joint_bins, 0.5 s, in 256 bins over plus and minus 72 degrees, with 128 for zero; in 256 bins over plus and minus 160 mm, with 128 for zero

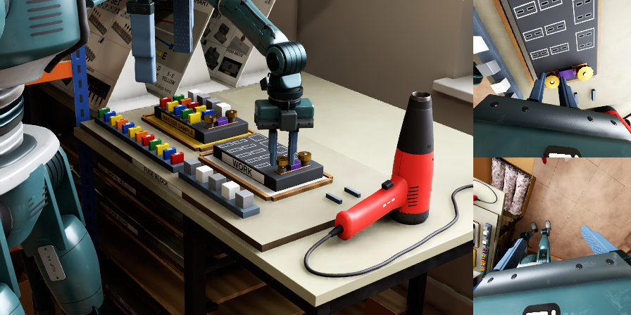R joints -20 134 32 103 -49 86 -148, 405 -299 1249, 0 0 -100, 0 -100 0, 110. L joints 63 64 -91 100 73 -68 153, 411 339 860, -1 0 -100, 92 40 -1, 26. Torso joints 484. Base. Camera 701 -1093 1491, -24 89 -40, 96 26 1

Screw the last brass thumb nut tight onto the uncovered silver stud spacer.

128 128 128 128 128 128 128 255 132 128 123 128 130 130 23 0 129 128 128 128
